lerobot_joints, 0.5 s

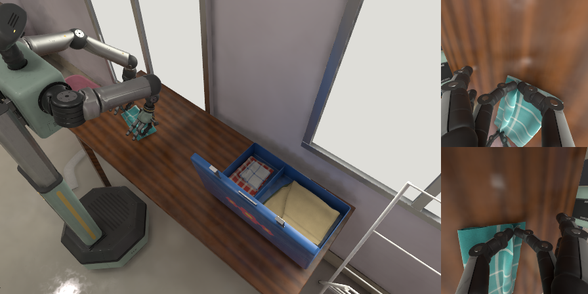R joints 76 10 -125 70 -62 25 -25, 408 -94 27, -47 2 -88, -88 5 47, 0, tips 0 -11 145, 23 78 145, 0 6 147, -23 87 142. L joints 74 8 -124 54 -68 30 -45, 461 129 25, -47 -4 -88, 88 -5 -47, 0, tips 0 14 144, 23 -78 145, 0 -3 146, -23 -77 145. Torso joints 853. Base. Camera -193 -1177 1452, 45 39 -80, 65 -76 0
{"right_j1.pos": 76.3, "right_j2.pos": 9.8, "right_j3.pos": -124.7, "right_j4.pos": 70.1, "right_j5.pos": -62.4, "right_j6.pos": 24.5, "right_j7.pos": -25.2, "right_grip.pos": 0, "right_thumb_x.pos": 0.0, "right_thumb_y.pos": -10.7, "right_thumb_z.pos": 144.9, "right_index_x.pos": 23.0, "right_index_y.pos": 77.9, "right_index_z.pos": 145.3, "right_middle_x.pos": 0.0, "right_middle_y.pos": 5.7, "right_middle_z.pos": 147.2, "right_ring_x.pos": -23.0, "right_ring_y.pos": 86.5, "right_ring_z.pos": 141.6, "left_j1.pos": 74.4, "left_j2.pos": 8.4, "left_j3.pos": -124.2, "left_j4.pos": 54.4, "left_j5.pos": -67.6, "left_j6.pos": 30.0, "left_j7.pos": -44.6, "left_grip.pos": 0, "left_thumb_x.pos": 0.0, "left_thumb_y.pos": 14.0, "left_thumb_z.pos": 144.0, "left_index_x.pos": 23.0, "left_index_y.pos": -77.9, "left_index_z.pos": 145.3, "left_middle_x.pos": 0.0, "left_middle_y.pos": -2.7, "left_middle_z.pos": 146.0, "left_ring_x.pos": -23.0, "left_ring_y.pos": -77.2, "left_ring_z.pos": 145.1, "t1.pos": 853.0, "forward.pos": 0.0, "left.pos": 0.0, "turn_left.pos": 0.0}

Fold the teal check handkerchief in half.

{"right_j1.pos": 76.4, "right_j2.pos": 10.0, "right_j3.pos": -124.6, "right_j4.pos": 70.6, "right_j5.pos": -62.5, "right_j6.pos": 24.3, "right_j7.pos": -25.0, "right_grip.pos": 0, "right_thumb_x.pos": 0.0, "right_thumb_y.pos": -14.2, "right_thumb_z.pos": 143.9, "right_index_x.pos": 23.0, "right_index_y.pos": 92.9, "right_index_z.pos": 136.7, "right_middle_x.pos": 0.0, "right_middle_y.pos": 8.7, "right_middle_z.pos": 144.7, "right_ring_x.pos": -23.0, "right_ring_y.pos": 97.6, "right_ring_z.pos": 133.1, "left_j1.pos": 74.7, "left_j2.pos": 9.5, "left_j3.pos": -123.4, "left_j4.pos": 56.1, "left_j5.pos": -67.3, "left_j6.pos": 29.1, "left_j7.pos": -44.1, "left_grip.pos": 0, "left_thumb_x.pos": 0.0, "left_thumb_y.pos": 16.5, "left_thumb_z.pos": 144.0, "left_index_x.pos": 23.0, "left_index_y.pos": -90.9, "left_index_z.pos": 138.3, "left_middle_x.pos": 0.0, "left_middle_y.pos": -9.2, "left_middle_z.pos": 144.5, "left_ring_x.pos": -23.0, "left_ring_y.pos": -93.4, "left_ring_z.pos": 136.5, "t1.pos": 853.0, "forward.pos": 0.1, "left.pos": 0.1, "turn_left.pos": 0.0}
